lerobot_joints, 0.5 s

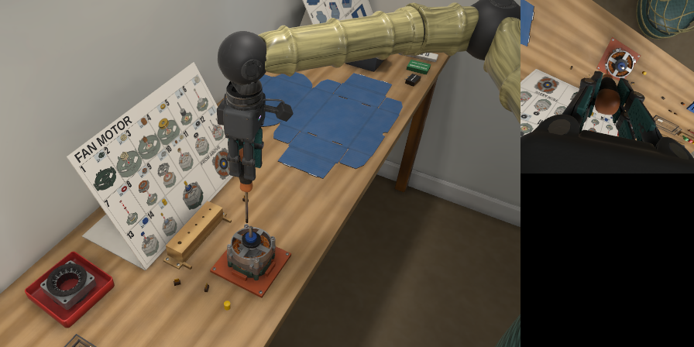R joints 96 63 87 113 -86 -91 39, 672 -319 256, -1 1 -100, -20 98 1, 27. Torso joints 699. Camera 277 323 921, 36 -64 -68, -87 -50 0
{"j1.pos": 96.4, "j2.pos": 62.7, "j3.pos": 87.0, "j4.pos": 113.1, "j5.pos": -85.6, "j6.pos": -91.2, "j7.pos": 39.0, "grip.pos": 24, "t1.pos": 698.9}

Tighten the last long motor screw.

{"j1.pos": 96.7, "j2.pos": 62.3, "j3.pos": 86.7, "j4.pos": 113.1, "j5.pos": -86.0, "j6.pos": -91.8, "j7.pos": -20.0, "grip.pos": 0, "t1.pos": 696.8}
